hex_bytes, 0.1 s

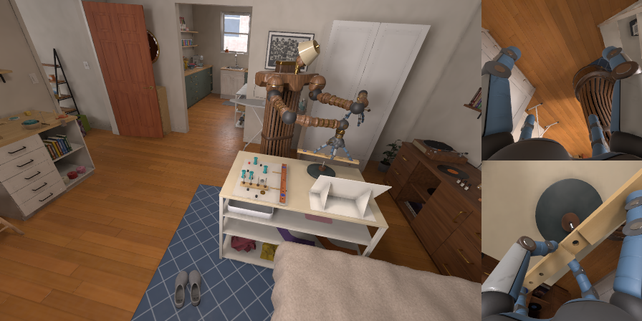R 809 815 1439, 0 100 0, 31 0 95, 33, tips 0 -23 178, 139 0 163, 0 30 177, -140 0 162. L 1247 712 2053, 0 100 0, 6 0 -100, 195, tips 0 110 179, 110 0 179, 0 -110 179, -110 0 179. Base. Camera 1790, 3 53 85, 100 -6 0

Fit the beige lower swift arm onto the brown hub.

81D7DF86A8128027FFE7E800800800800800800800800800800800800800800800800800800000800800800800800800800800800800800800800800800
